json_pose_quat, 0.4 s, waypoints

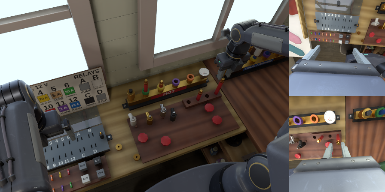R 446 -302 152, 0 1 -100, 0 -100 -1, 28. L 337 349 278, 0 0 -100, 0 -100 0, 110. Base. Camera 38 193 884, 49 -19 -85, -35 -94 1
{"right": {"position": [0.446, -0.302, 0.152], "rotation": [0.003, -1.000, 0.000, -0.002], "gripper": 0.028}, "left": {"position": [0.337, 0.349, 0.278], "rotation": [0.000, 1.000, 0.000, -0.001], "gripper": 0.110}, "base": [0.000, 0.000, 0.000]}

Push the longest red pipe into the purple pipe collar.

{"right": {"position": [0.444, -0.308, 0.149], "rotation": [0.001, -1.000, 0.000, 0.000]}, "left": {"rotation": [0.000, 1.000, 0.000, 0.000]}}
